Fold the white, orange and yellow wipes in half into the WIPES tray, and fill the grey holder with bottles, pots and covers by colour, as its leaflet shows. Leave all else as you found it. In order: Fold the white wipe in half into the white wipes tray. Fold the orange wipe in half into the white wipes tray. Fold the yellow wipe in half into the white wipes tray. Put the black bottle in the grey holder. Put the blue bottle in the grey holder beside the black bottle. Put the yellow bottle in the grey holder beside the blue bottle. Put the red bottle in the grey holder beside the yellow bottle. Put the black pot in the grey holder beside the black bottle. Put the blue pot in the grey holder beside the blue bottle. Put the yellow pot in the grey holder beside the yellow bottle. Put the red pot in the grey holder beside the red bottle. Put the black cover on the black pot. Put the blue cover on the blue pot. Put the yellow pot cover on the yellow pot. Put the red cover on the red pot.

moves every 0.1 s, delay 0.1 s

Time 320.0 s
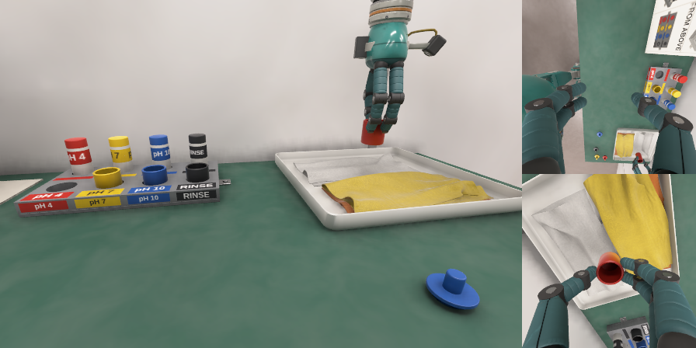C519 R548514361500600500484500401030t500476645i512523646m488523646e595461304 L425461282500600500481500598064t500541645i512460647m488460647e374431235 E488520

R455500491500506501500
R455501490500507500500
R455501490500507500500
R456500491500507500500
R457500491500508500500
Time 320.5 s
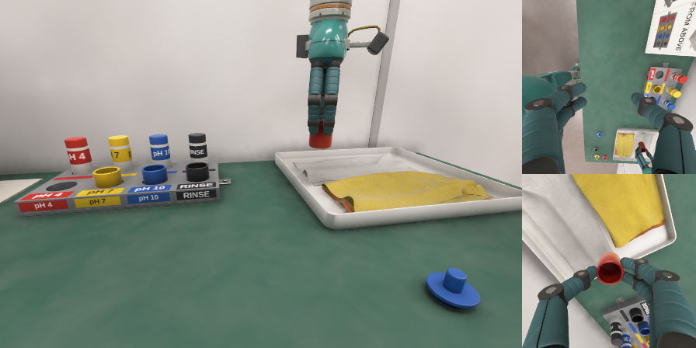C519 R523515356500600500472500404030t500476645i512523646m488523646e581461310 L425461282500600500481500598064t500541645i512460647m488460647e374431236 E488520

R457500491500508500500
R458500491500508501500
R460501492500508501500
R462500492501507500500
R464500492501507500500
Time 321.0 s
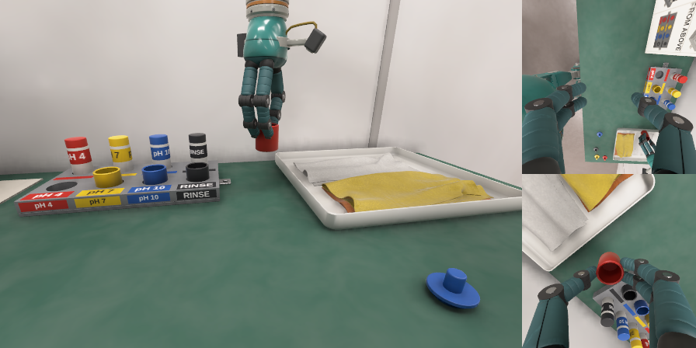C519 R500515352500600500458500409030t500476645i512523646m488523646e564462313 L425461282500600500481500598064t500541645i512460647m488460647e374431236 E488520

R466500493500507500500
R468501494500507500500
R472501494500506500500
R476500495501505501500
R486500497
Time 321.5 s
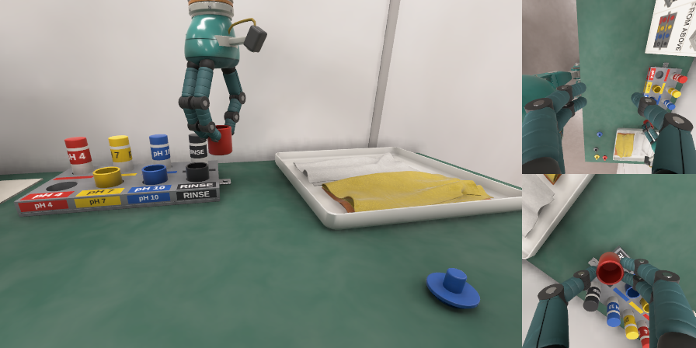C519 R483515348500600500447500415030t500476645i512523646m488523646e548462313 L425461282500600500481500598064t500541645i512460647m488460647e374431236 E488520

R495500499500501500500
hold
hold
hold
B500503500
B500508500
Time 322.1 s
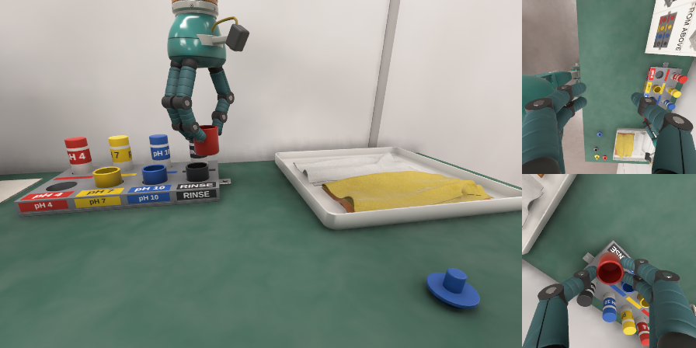C519 R479515347500600500445500417030t500476645i512523646m488523646e544462312 L425461282500600500481500598064t500541645i512460647m488460647e374431235 E488520

B500513500
B500518500
B500523500
B499527499
B499531499
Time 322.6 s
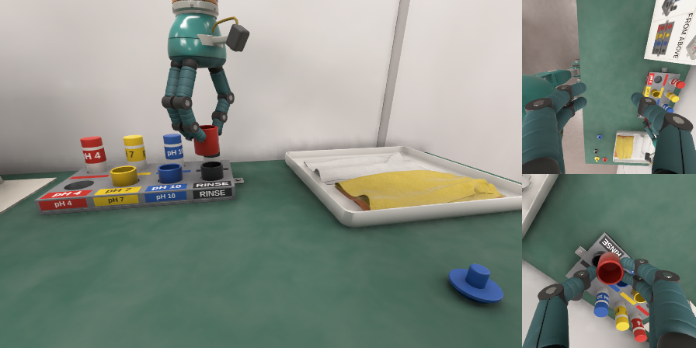C519 R479515347500600500445500416030t500476645i512523646m488523646e544462312 L425461282500600500481500598064t500541645i512460647m488460647e374431235 E488520

B500533500
B500535500
B499536500
B499537499
B500536499
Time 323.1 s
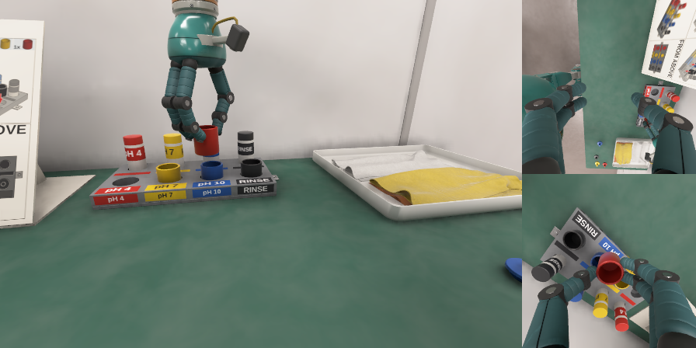C519 R479515347500600500445500416030t500476645i512523646m488523646e545462312 L425461282500600500481500598064t500541645i512460647m488460647e374431235 E488520

B500535500
B500533500
B499530500
B499527500
B500522500
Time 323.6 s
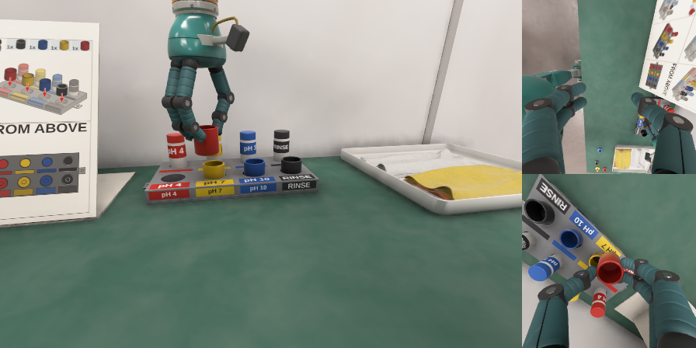C519 R479515347500600500445500416030t500476645i512523646m488523646e545462312 L425461282500600500481500598064t500541645i512460647m488460647e374431235 E488520

B500517499
B500512499
B500508500
hold
hold
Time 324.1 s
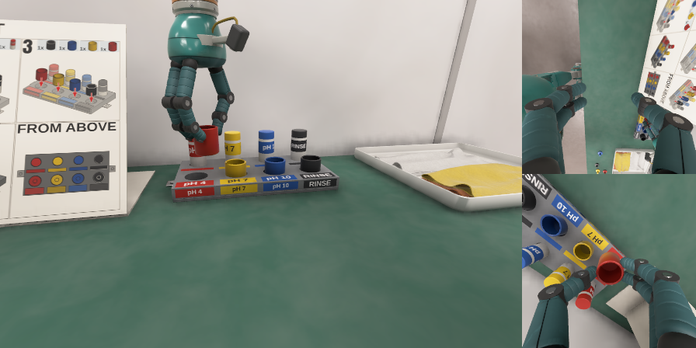C519 R479515347500600500445500416030t500476645i512523646m488523646e545462312 L425461282500600500481500598064t500541645i512460647m488460647e374431235 E488520

hold
hold
hold
hold
hold
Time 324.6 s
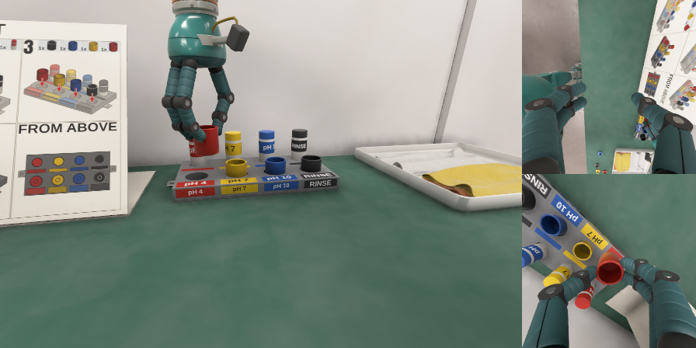C519 R479515347500600500445500416030t500476645i512523646m488523646e545462312 L425461282500600500481500598064t500541645i512460647m488460647e374431235 E488520

hold
R495502505
R490505511
R488508513
R488511512
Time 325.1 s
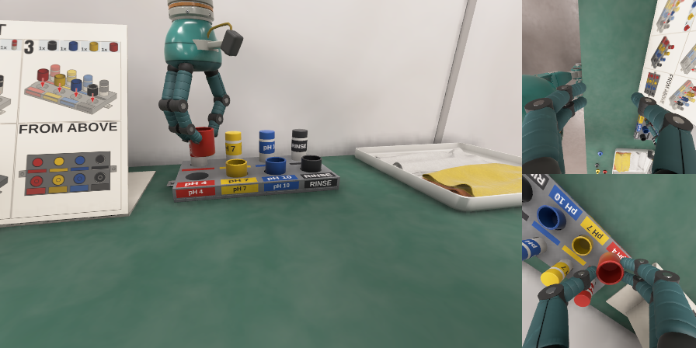C519 R476517350500600500445500416030t500476645i512523646m488523646e541462311 L425461282500600500481500598064t500541645i512460647m488460647e374431235 E488520

R491514510
R494515507
R496516504
R498515502
R499509501
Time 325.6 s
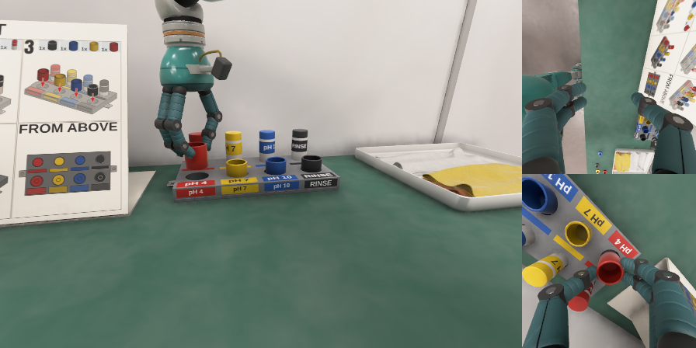C519 R472524354500600500445500416030t500476645i512523646m488523646e532466309 L425461282500600500481500598064t500541645i512460647m488460647e374431235 E488520

R500503501
hold
hold
R500502500
R500504500
R500504500
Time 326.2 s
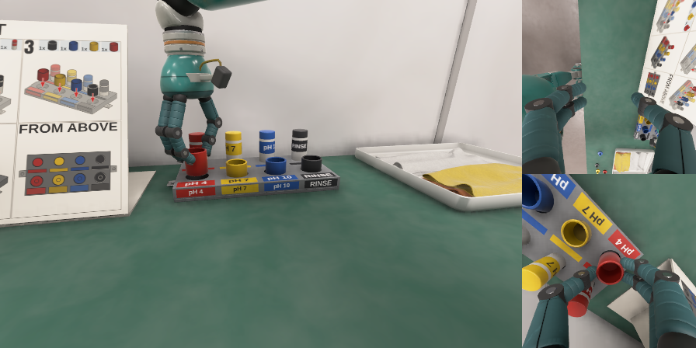C519 R472526355500600500445500417030t500476645i512523646m488523646e531467309 L425461282500600500481500598064t500541645i512460647m488460647e374431235 E488520

R500503500
R500503500
R500503500
R500503500
R500503500
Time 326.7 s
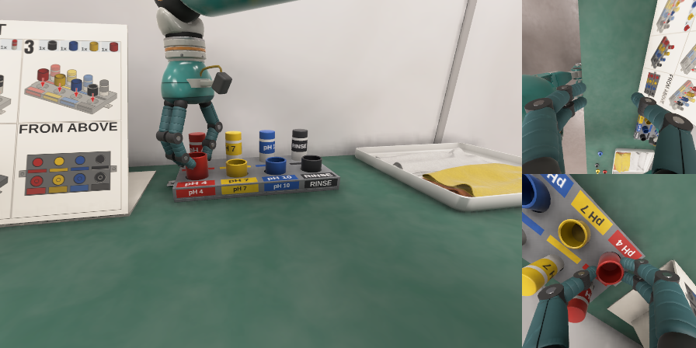C519 R472528355500600500445500417030t500476645i512523646m488523646e531468309 L425461282500600500481500598064t500541645i512460647m488460647e374431235 E488520

R499504500
R499505500
R500506500
R500507500
R500507500
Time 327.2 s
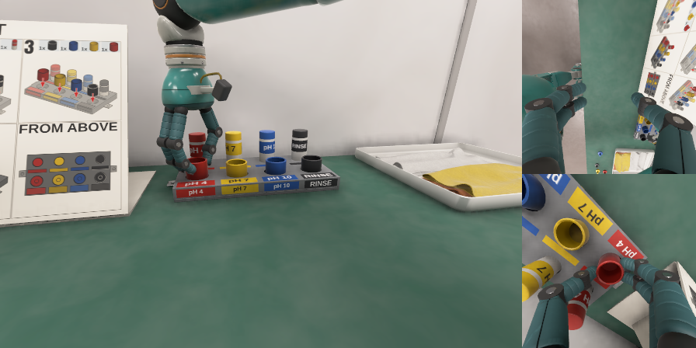C519 R472531355500600500445500417030t500476645i512523646m488523646e531470309 L425461282500600500481500598064t500541645i512460647m488460647e374431235 E488520

R500506500
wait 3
Rt500505499i500496499m500496499
R500501500t500499500i500499500m500499500
Rt500499500i500502500m500502500
R501499500t500498500i500503500m500503500
R501492500t500497500i500504500m500504500
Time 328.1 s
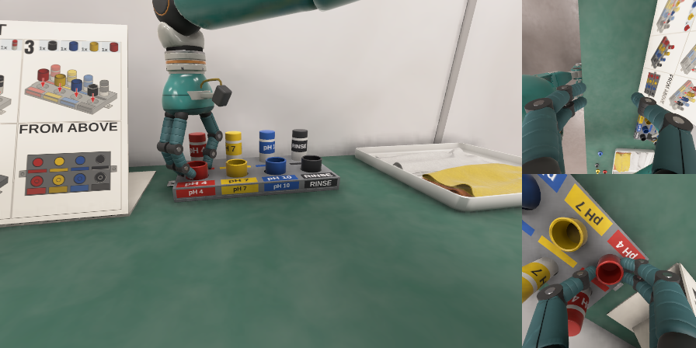C519 R472532355500600500445500417033t500474645i512524646m488524646e531471309 L425461282500600500481500598064t500541645i512460647m488460647e374431236 E488520

R500483500t500492500i500507500m500508500
R499478500
R500480500
R500487500i500502500
hold
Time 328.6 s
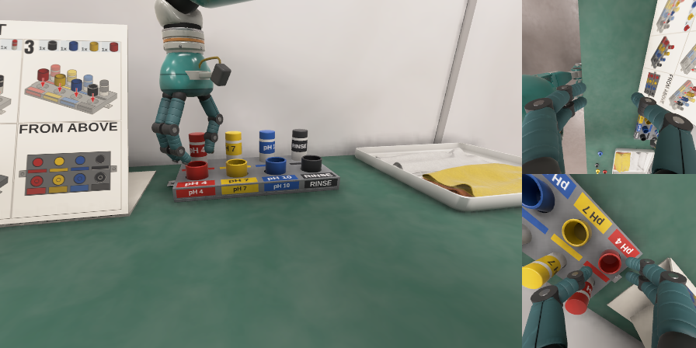C519 R472524355500600500445500416048t500467645i512532646m488532646e531466309 L425461282500600500481500598064t500541645i512460647m488460647e374431235 E488520

R500500500
hold
R502499500t500504500i500496500m500496500
R508495498m500495500
R515491496t500505500i500495500
R520488494t500501500i500499500m500499500
